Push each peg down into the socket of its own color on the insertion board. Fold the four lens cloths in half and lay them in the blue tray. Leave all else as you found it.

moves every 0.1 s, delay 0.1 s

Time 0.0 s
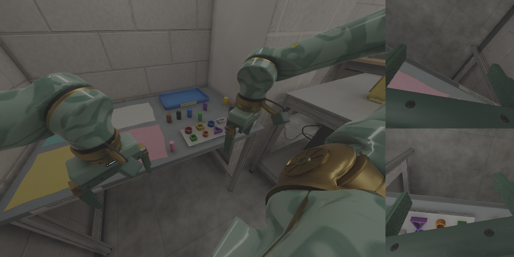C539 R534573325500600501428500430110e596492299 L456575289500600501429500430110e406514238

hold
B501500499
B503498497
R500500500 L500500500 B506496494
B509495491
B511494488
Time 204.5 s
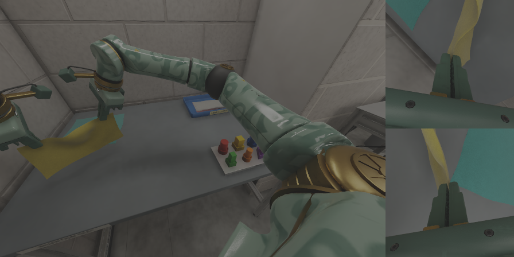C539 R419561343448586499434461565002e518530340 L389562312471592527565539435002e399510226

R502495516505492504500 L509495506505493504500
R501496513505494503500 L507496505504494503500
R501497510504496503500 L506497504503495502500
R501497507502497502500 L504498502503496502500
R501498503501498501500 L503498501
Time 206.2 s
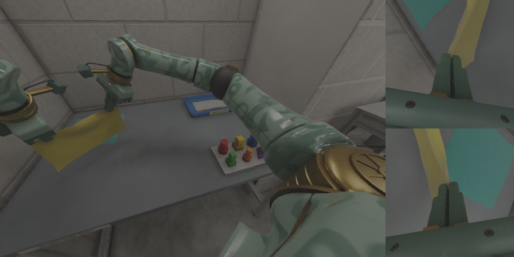C539 R420558352442582500430450551002e521531341 L394559316461587531570550449002e402508228

B503497492
B505496486
R501500501 B507494481
B509492476
B511491472
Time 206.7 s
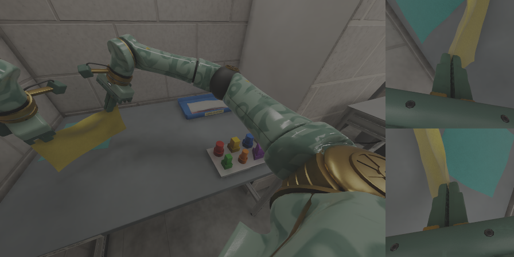C539 R420558352442582500430450551002e520531341 L394559316461587531570550449002e402508227

B512489468
B513488464
B514487461
B516486458
B517485455
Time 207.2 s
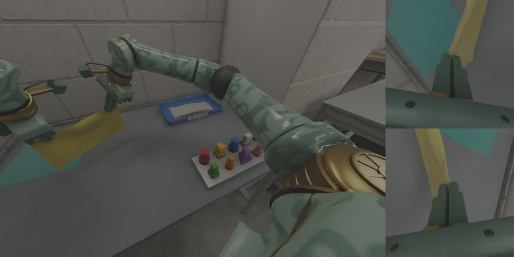C539 R420558352442582500430450551002e519531340 L394559316461587531570550449002e402508226

B517484453
B517484452
B518484452
B518483452
B518483452
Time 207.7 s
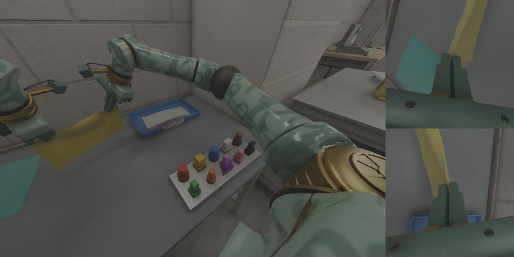C539 R420558352442582500430450551002e519531340 L394559316461587531570550449002e402508225

B517484452
B516485454
B516485456
B516486459
B514487462
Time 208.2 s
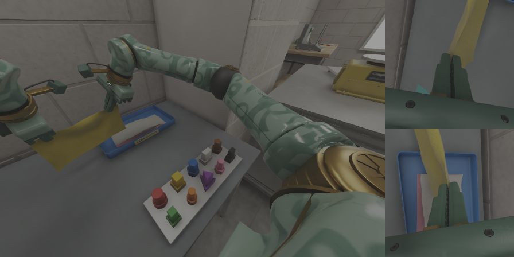C539 R420558352442582500430450551002e521531341 L394559316461587531570550449002e402508228

B513488465
B511490469
B510492474
B508493479
B506494483
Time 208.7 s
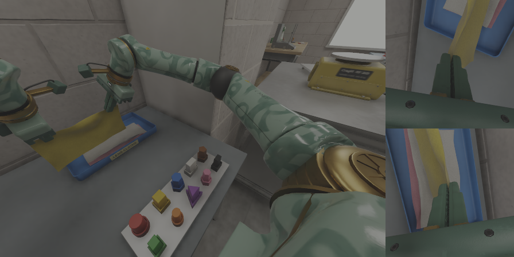C539 R420558352442582500430450551002e521531341 L394559316461587531570550449002e402508228

B504496488
B503498493
hold
hold
hold
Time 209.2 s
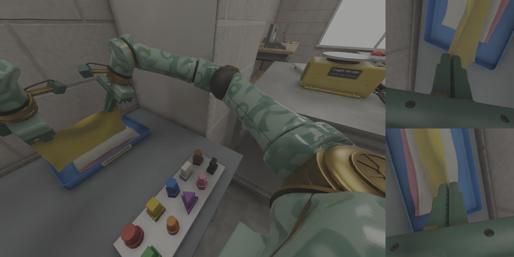C539 R420558352442582500429450551002e521531341 L394559316461587531570550449002e402508228

hold
hold
R498500503501500501500 L498500503501500501500
R495500507 L495500507
R492501511501500502500 L492501511501500502500
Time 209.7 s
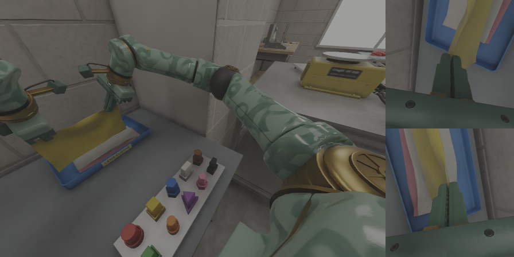C539 R419558353442581501430449550002e521531341 L393560317460586531570551450002e402508229

R490502514502500503500 L490501514502500503500
R489502516503500504500 L489501516503501504500
R488501517503501504500 L488501517503500504500
R487501517503501504500 L488502518503500504500
R488502518503500504500 L488501518503500504500
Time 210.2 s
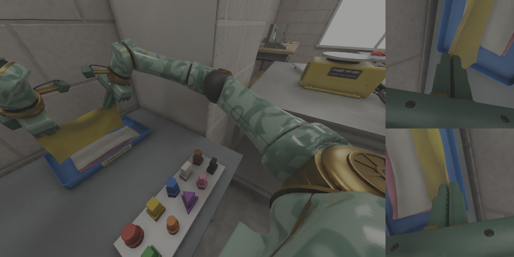C539 R414560361438578503433444549002e516533340 L387561325456583534567556452002e405512234

R488502518503500504500 L488501517503501504500
R488501517503500504500 L488501517503500504500
R487502516503501504500 L488503517503500504500
R487504516503501504500 L489504516503500504500
R488507514502500504500 L488507514503501503500
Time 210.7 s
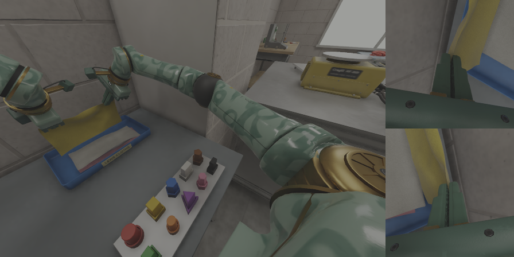C539 R406562371432573507437437546002e507535336 L380563335450578538563563454002e411519242

R489509512502500503500 L488509511502500503500
R490510509502500502500 L490510509502500503500
R491509506502501502500 L492509507
R493507504 L494507504
R496505503501500501500 L496506502501500501500
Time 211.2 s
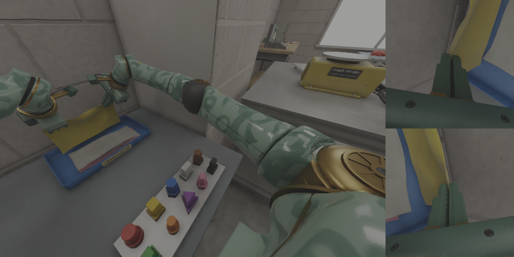C539 R401567376430570509440434544002e500538332 L375568340448575540561566456002e414525246

R498502501
L500500500
hold
R501499499
hold
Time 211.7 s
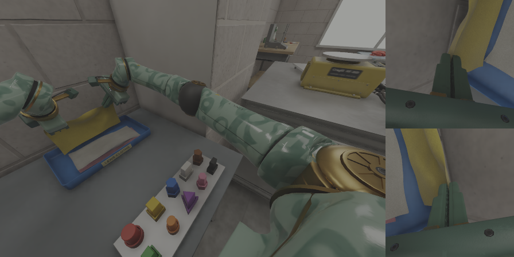C539 R400568376429570509440433544002e499538331 L374569340447574541560567456002e414526247

hold
hold
hold
L501498500
R501498501
hold
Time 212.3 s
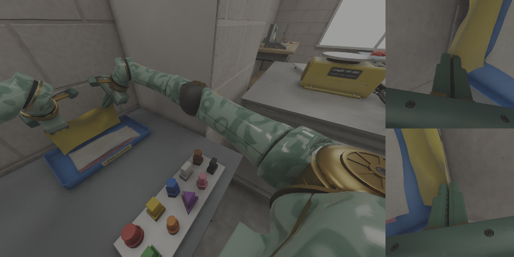C539 R401568376429570509440433543002e499538331 L374569341447574541560567456002e415526247

hold
hold
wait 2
R500499499
R501500498 L502500499
R504502497 L504502497
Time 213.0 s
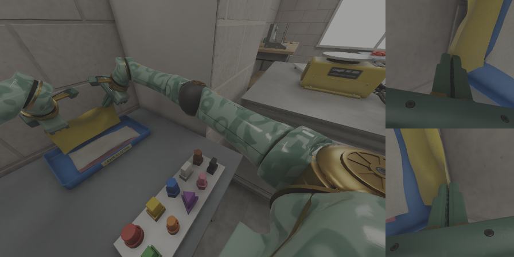C539 R401568376429570509440433543002e499538331 L375569340447574541560567456002e415526247

R507505495499500500500 L506504495499500499500
R509506493 L509506493
R510508491499500499500 L510507492499500499500
R511509491498500498500 L510508491499500498500
R510510491498500498500 L511510492498500498500
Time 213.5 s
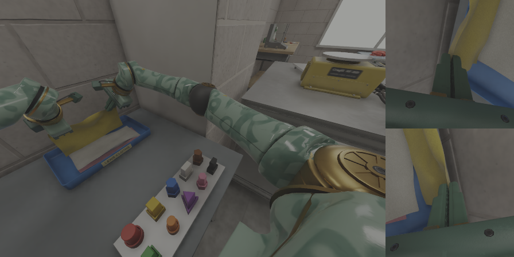C539 R405572373430571508439435545002e508541336 L379572337448576540561565455002e411525244

R510511492498500498500 L511512492498500498500
R511512492498500498500 L511512492498500497500
R511511492498500497500 L510511492498500497500
R511511492498500497500 L510511492498500497500
R511511492498500497500 L511512492498500497500
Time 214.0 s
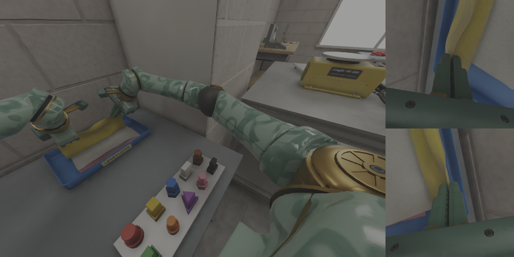C539 R410578369433574506436439547002e514544339 L384579333452579537564561453002e408525242

R511512492498499497500 L511512492498500497500
R510512492498499497500 L510511492498500497500
R510511493497500497500 L510511492498500497500
R510511492497500497500 L510512492497500497500
R511512492498500496500 L511512492497500496500
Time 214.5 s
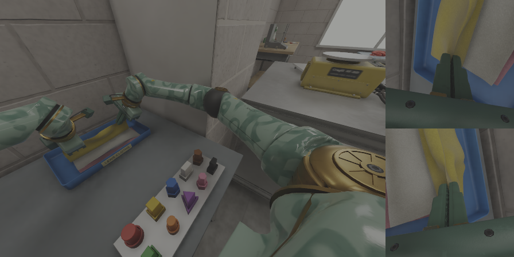C539 R415584366437578503433444549002e517546340 L389585330456583534567556451002e407526241

R511512492498500496500 L511511492497500496500
R511511492497500496500 L511511492497500496500
R511512492497500496500 L511512492497500496500
R510511492497500496500 L510511492497500496500
R509509493497500496500 L509509493497500496500
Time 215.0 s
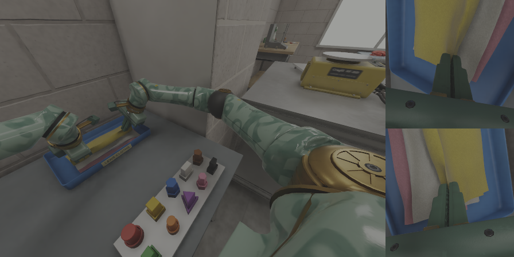C539 R420591362443582499430451551002e521548341 L395591326462588530571548448002e406528240

R508506494498500497500 L507506494498500497500
R506504496498500498500 L506504496499500498500
R504502498 L504503497
R502501499
hold
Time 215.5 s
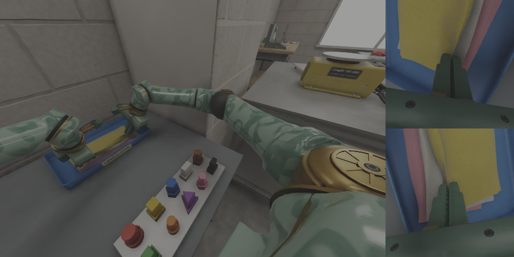C539 R423594360446584496428456553002e523548341 L398595324465590527573544447002e405529240

hold
R500499499
hold
hold
R500499499
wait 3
R500499499500500500514 L500499499500500500514
hold
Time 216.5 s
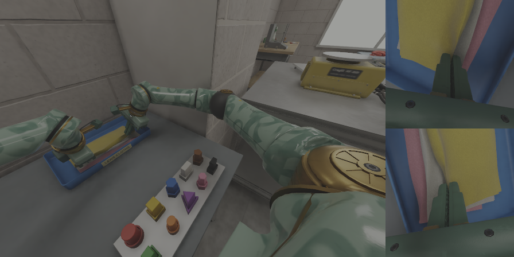C539 R423594359446584496428456553002e523548341 L398595324465590527573544447002e405529240

hold
hold
L501499500
hold
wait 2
R503493498500500499500 L502493498
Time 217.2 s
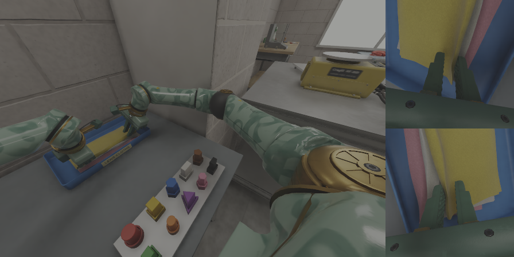C539 R423594359446584496428456553016e523548341 L398594324465590527573544447016e405529240

R505487497 L504487496499500499500
R507480495499500498500 L505480494498500498500
R507479493499500497500 L505479493498501498500
R502480489498501497500 L499480491497502497500
R496484484496503496500 L492485488496503496500
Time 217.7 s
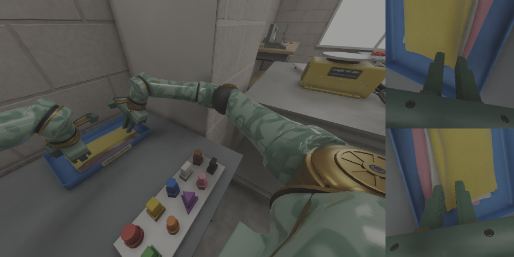C539 R426585356449586495427460555016e524543342 L399586321469592525573540445016e404523237

R489489479495505495500 L483490485496505496500
R485495476495506495500 L478495482495506495500
R484497475495507495500 L475496481495507495500
R484497474495507495500 L474497482494507495500
R483496474495507495500 L475497482494507495500
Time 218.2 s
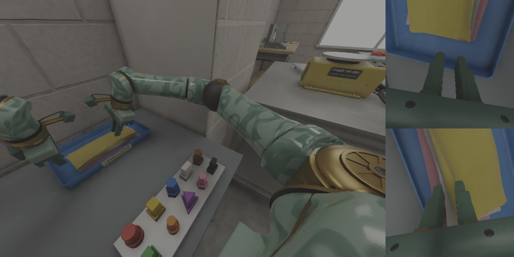C539 R419582346456589492430471565016e516540340 L389583313478595520570530435016e399521231

R483496474495507495500 L475497482494507495500
R483496474495507495500 L475496481495506495500
R483496474495507495500 L474496481495506495500
R483496474495507495500 L475497482494507495500
R483496474495506495500 L475497482494507495500
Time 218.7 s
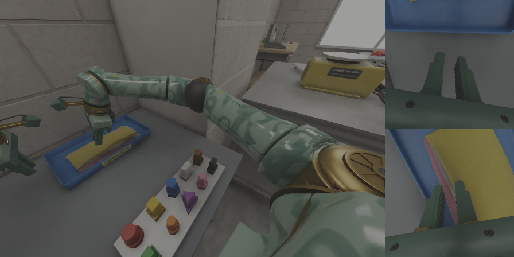C539 R409580331464593488438485577016e501536332 L374581303490599511562515423016e395522226

R483497474494506495500 L475496482495507495500
R483497474495507496500 L475496481495507495500
R485496477496506496500 L478497483495506496500
R488496481496505497500 L482497487496505497500
R491497486497504498500 L486497490496504498500
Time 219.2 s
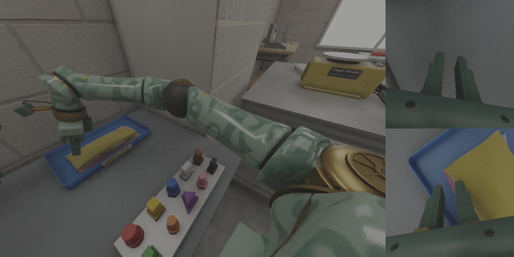C539 R400579318470594483446498584016e489534322 L362580294500600503554503416016e396524228

R494498489498503498500 L491498493497503498500
R497499494 L496499496
L499499498
hold
hold
hold
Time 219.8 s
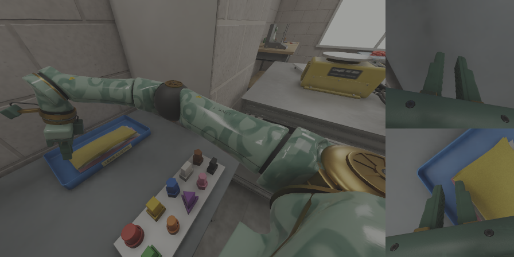C539 R398579316471594482448500585016e486534319 L359579292502600501551500414016e397526231

hold
hold
R501499500
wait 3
B500503503
B500513513
B500527527
B500540540
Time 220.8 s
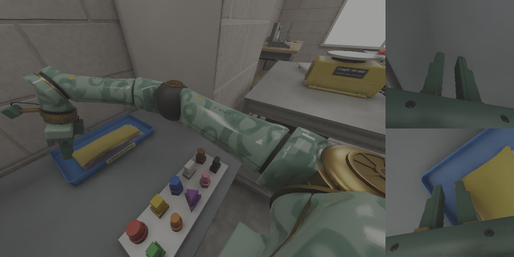C539 R398578316471594482448500585016e488534320 L359579292501600500551499414016e398526232

B500550550
B500557557
B499560560
R500499499 B499559559
B499555554
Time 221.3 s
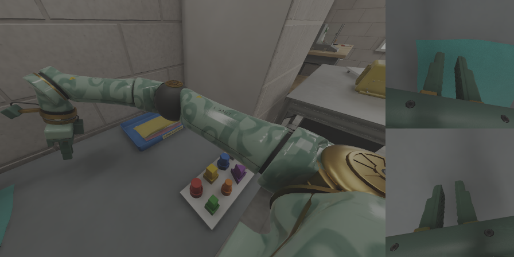C539 R399579316471594482448500585016e487534320 L359580292502600501551500414016e398526231

B500546545
B500534534
B500520520
hold
hold
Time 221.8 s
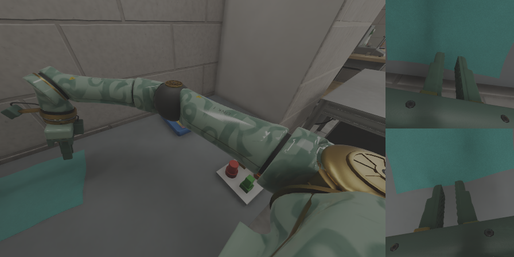C539 R399579316472594483448500585016e487534320 L359580292502600501551500414016e398526232

hold
hold
hold
hold
hold
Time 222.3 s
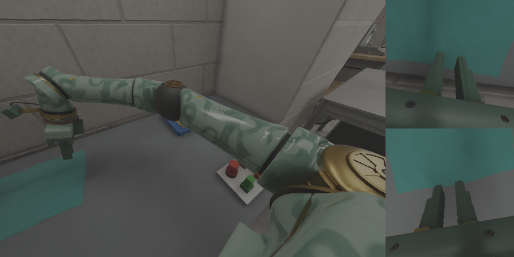C539 R398579316471594482448500585016e486534320 L359579292502600501551500414016e397526231

hold
hold
R498503498500500500534 L499503498500500500534
R496508496 L497508495
R494513493500499500500 L494513493500499500500
R492515493 L493515492
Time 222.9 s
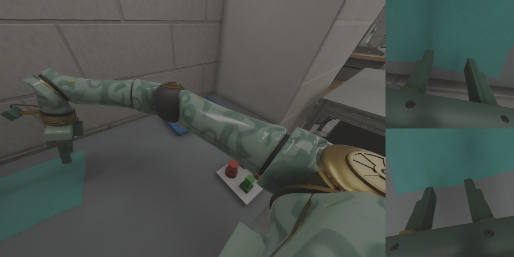C539 R397581315471594482448500585050e484536318 L358582291502600500552500414050e396527229

R492517493 L493517492500499500500
R492519493 L493519492501498500500
R494521495 L495521494
R496521496500499501500 L497522495
R499519498 L499519498
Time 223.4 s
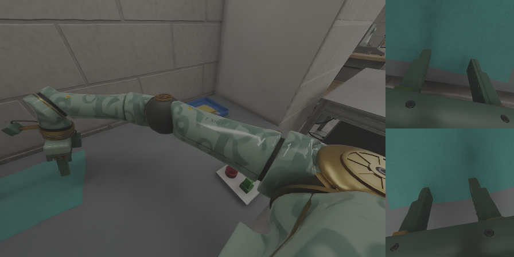C539 R393592312472594482447500585050e481542313 L354592287502600501554500416050e393532226

R500517500 L500516499
R501512500 L501512500
R501509499 L501509500
R501504500 L501504500
hold
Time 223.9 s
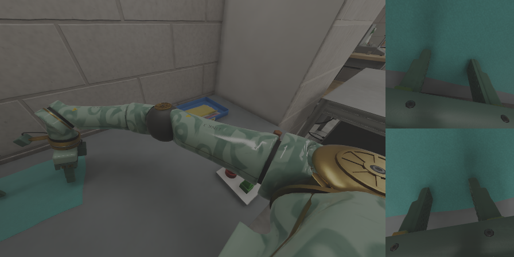C539 R393599311471594481446500584050e481545313 L354600287502600501554500416050e393536226

hold
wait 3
R500501499 L500501499
R499502499 L501502499
R499503499 L501503500
R499503499 L501503500
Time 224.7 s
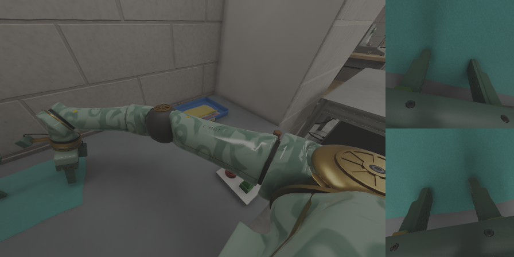C539 R393600312471594482446500584050e481545312 L354601287502600501554500416050e393536226

R500503499 L501504500
R499503499
R499504499 L501504500500500500500
hold
hold
